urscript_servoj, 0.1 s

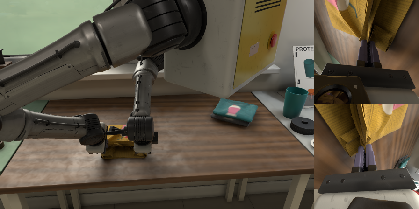R joints 60 -19 -127 95 58 -108 91, 226 75 43, 39 -49 -78, 48 -61 63, 3. L joints 60 55 -119 122 -3 -33 -24, 342 172 43, 40 -50 -77, -48 61 -64, 4. Torso joints 500. Base. Camera -287 610 584, 58 -68 -46, -76 -64 -1
servoj([1.0425, -0.3352, -2.2197, 1.6509, 1.0158, -1.8923, 1.5965]) # right
rq_move(246) # right
servoj([1.0410, 0.9536, -2.0820, 2.1229, -0.0506, -0.5675, -0.4167]) # left
rq_move(245) # left
set_torso([0.500])
set_base([0.000, 0.000, 0.0000])

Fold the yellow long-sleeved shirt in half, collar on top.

servoj([1.0326, -0.3374, -2.2100, 1.6479, 1.0132, -1.8747, 1.5907]) # right
rq_move(255) # right
servoj([1.0474, 0.9619, -2.0982, 2.1257, -0.0378, -0.5691, -0.4277]) # left
rq_move(254) # left
set_base([0.000, 0.000, -0.0002])
